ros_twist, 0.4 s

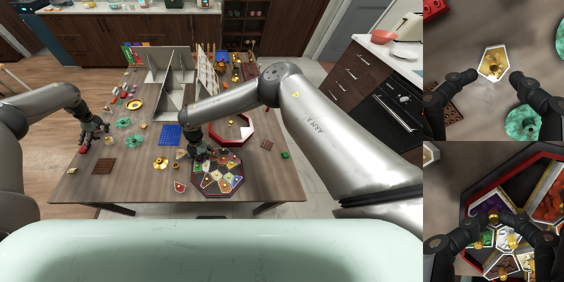R 473 65 58, 1 -5 -100, 27 -96 5, 8, tips 0 -14 144, 23 79 145, 0 12 146, -23 87 141. L 607 620 81, 9 18 -98, 85 -53 -2, 35, tips 0 27 145, 23 -103 129, 0 -26 147, -23 -102 129. Base. Head 0 56. Camera 128 3 721, 56 0 -83, 0 -100 0

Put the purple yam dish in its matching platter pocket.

right_twist: {linear: {x: 0.000, y: -0.001, z: -0.006}, angular: {x: 0.00, y: 0.00, z: 0.00}}
right_gripper: {position: 0.009}
right_thumb: {thumb_x: 0.000, thumb_y: -0.031, thumb_z: 0.012}
right_index: {index_x: 0.000, index_y: 0.000, index_z: 0.000}
right_middle: {middle_x: 0.000, middle_y: 0.042, middle_z: 0.018}
right_ring: {ring_x: 0.000, ring_y: 0.000, ring_z: 0.000}
left_twist: {linear: {x: 0.000, y: 0.002, z: -0.069}, angular: {x: 0.00, y: -0.02, z: 0.00}}
left_gripper: {position: 0.024}
left_thumb: {thumb_x: 0.000, thumb_y: -0.013, thumb_z: 0.000}
left_index: {index_x: 0.000, index_y: 0.000, index_z: 0.000}
left_middle: {middle_x: 0.000, middle_y: 0.016, middle_z: 0.000}
left_ring: {ring_x: 0.000, ring_y: 0.000, ring_z: 0.000}
cmd_vel: {linear: {x: 0.000, y: 0.000}, angular: {z: 0.000}}
head: {pan: 0.00, tilt: 0.00}
